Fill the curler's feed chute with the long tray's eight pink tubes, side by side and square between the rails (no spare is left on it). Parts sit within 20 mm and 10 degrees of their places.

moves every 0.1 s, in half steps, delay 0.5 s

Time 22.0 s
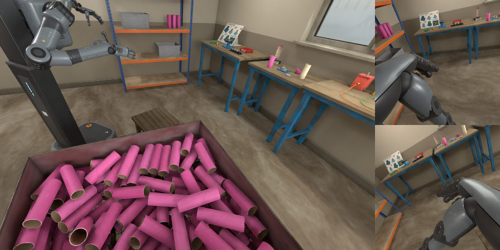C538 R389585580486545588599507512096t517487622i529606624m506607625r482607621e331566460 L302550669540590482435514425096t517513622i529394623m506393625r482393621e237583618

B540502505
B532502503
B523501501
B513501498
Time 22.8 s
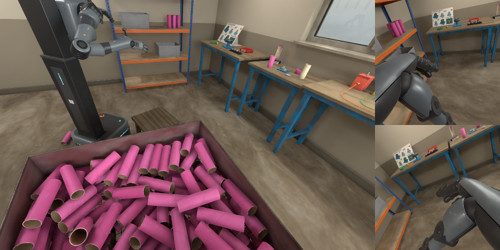C538 R401586628480545587598508518096t517487622i529606623m506607625r482607621e350566502 L308551711541590484441513421096t517513622i529394623m506393625r482393621e246583653

hold
hold
hold
hold
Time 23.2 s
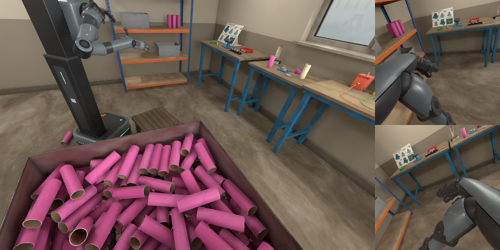C538 R402585628481545587598507517096t517487622i529606623m506607625r482607621e349566502 L310550712541590484440514421096t517513622i529394623m506393625r482393621e247583655

hold
hold
B500500500
B502500498
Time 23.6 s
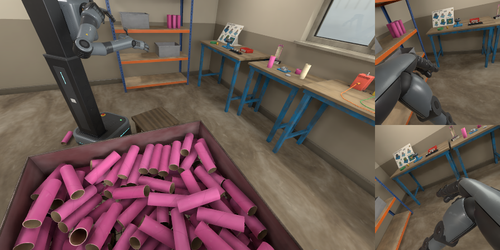C538 R402585629481545587598507518096t517487622i529606623m506607625r482607621e350566502 L310550713541590484440514421096t517513622i529394623m506393625r482393621e247583655

B505500495
B509500491
B513500486
B516500482
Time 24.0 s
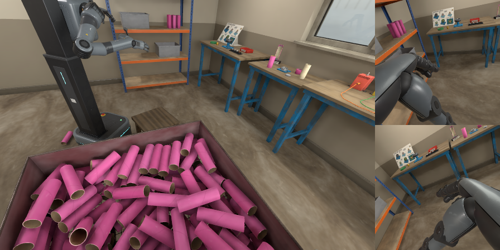C538 R402585629481545587598507518096t517487622i529606623m506607625r482607621e350566502 L309550712541590484440514421096t517513622i529394623m506393625r482393621e247583654

B519499479
Re489506505 L502500499 B522499476
B526499473
B529499470
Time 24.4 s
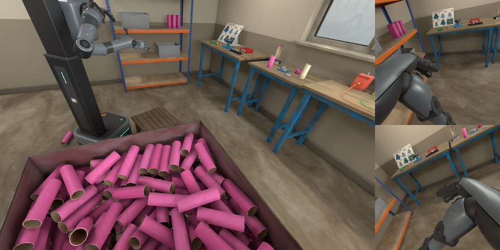C538 R403585631482545587598507517096t517487622i529606623m506607625r482607621e350566505 L311550715541590484440514422096t517513622i529394623m506393625r482393621e249583658

B532498467
R502502499 B535498464
B538498463
R502500499 L503500501 B541498462
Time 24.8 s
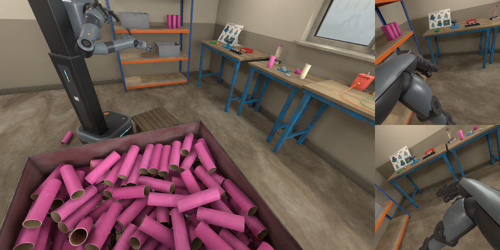C538 R409585633486545588599507512096t517487622i529606623m506607625r482607621e349566512 L321550722540590482436514425096t517513622i529394623m506393625r482393621e257583669

B544497459
B547497457
B549497457
B552497457
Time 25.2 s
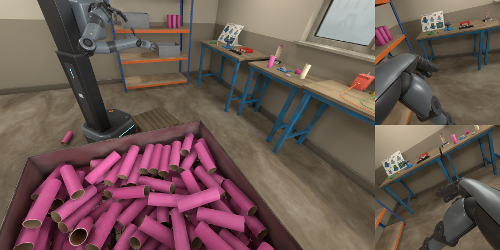C538 R419585636494545589600507503096t517487622i529606623m506607625r482607621e348566520 L340550732539590479429514430096t517513622i529394623m506393625r482393621e272583686

B555496454
B557496453
B559496453
B561496453
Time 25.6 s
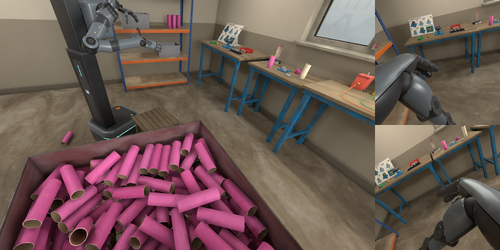C538 R434585639504545589599507491096t517487622i529606623m506607625r482607621e350566533 L366550744536590474422514439096t517513622i529394623m506393625r482393621e294583706

B563496450
B565496448
B567496446
B568496445
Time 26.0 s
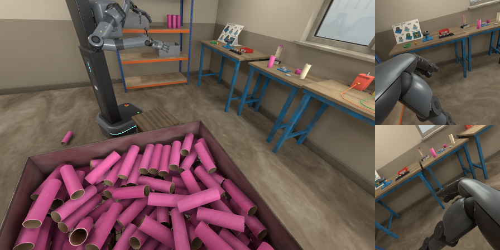C538 R452585640517545588597507477096t517487622i529606624m506607625r482607621e353566547 L400550753532590469414514451096t517513622i529394623m506393625r482393621e324583728

B570495444
B571495442
B572495441
B573495442
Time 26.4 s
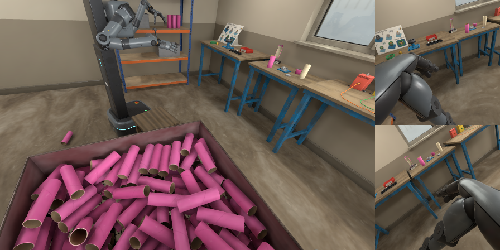C538 R472585639531545584592507462096t517487622i529606624m506607625r482607621e360566564 L439550759526590465407514466096t517513622i529394623m506393625r482393621e361583746

L501500497 B574495441
B575495440
B576495439
B576495439
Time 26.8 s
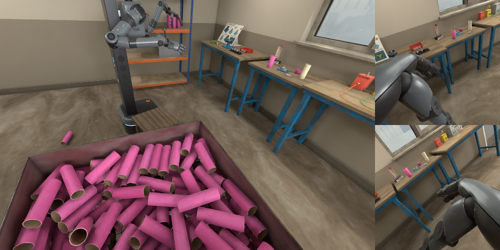C538 R494585634546545577584507446096t517487622i529606623m506607625r482607621e371566580 L484550758519590460402514483096t517513622i529394623m506393625r482393621e404583759

B576495439
B576495439
B576495439
B576496440
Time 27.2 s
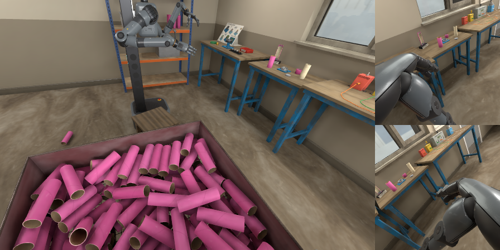C538 R517585625559545567572507431096t517487622i529606624m506607625r482607621e385566595 L530550748512590458401514502096t517513622i529394623m506393625r482393621e452583764

B576496441
B576496440
B575496439
B574496440
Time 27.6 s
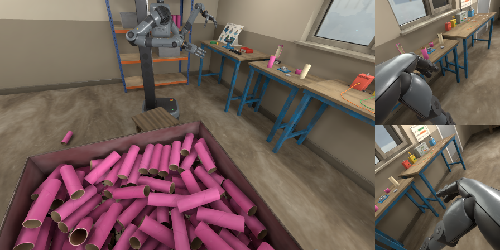C538 R537585610571545554557507418096t517487622i529606623m506607625r482607621e402566607 L574550729503590456403514521096t517513622i529394623m506393625r482393621e501583760

B573496441
B573496441
B572496442
B570496443
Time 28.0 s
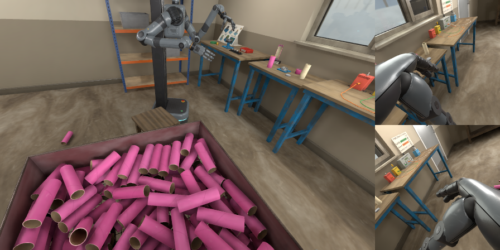C538 R555585593580545539541507409096t517487622i529606624m506607625r482607621e422566615 L614551702495590456409514539096t517513622i529394623m506393625r482393621e548583747

B568496445
B567497446
B565497448
B563497449
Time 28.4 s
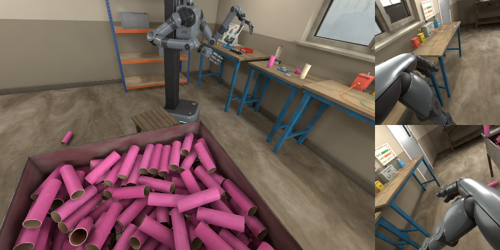C538 R568585573586545524523507403096t517487622i529606623m506607625r482607621e441566619 L646550669487590458418514555096t517513622i529394623m506393625r482393621e590583725

B562497449
B560497452
B557497454
L498498501 B555498456
